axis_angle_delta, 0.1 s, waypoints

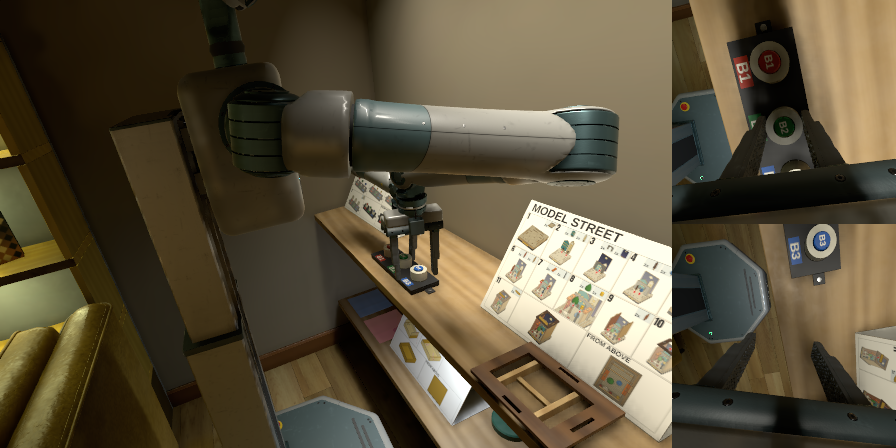R 374 -69 142, 0 0 -100, 97 -25 0, 80. L 445 160 42, 1 18 -98, 100 0 1, 48. Base. Camera 21 -786 652, 21 89 -41, 95 -29 -14

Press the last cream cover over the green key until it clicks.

right position: -0.1 -0.1 0.1; rotation: -0.75 -0.64 -0.17 0.2
left position: 0.0 0.0 0.1; rotation: -0.63 0.77 0.01 0.6; gripper: 3.7
base: 0.0 -0.1 0.0
